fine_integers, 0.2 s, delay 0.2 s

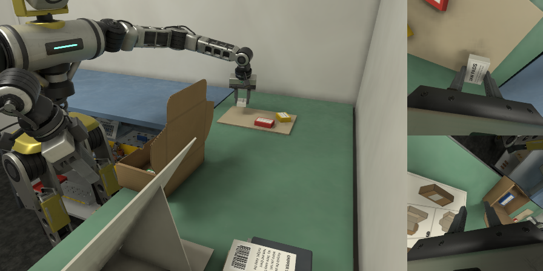R 435 -213 174, 10 44 -89, -81 55 18, 40. L 379 631 64, -9 23 -97, -93 -37 0, 39. Base. Camera 916 -540 511, -48 76 -44, 85 53 0
43515,-21286,17405,-12572,24980,5137,4001,37888,63095,6424,-24729,16741,3032,3922,0,0,0

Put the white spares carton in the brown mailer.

43499,-21267,17409,-12572,24977,5135,4001,37524,52958,9269,-20776,21041,2585,3170,-13,-2,1
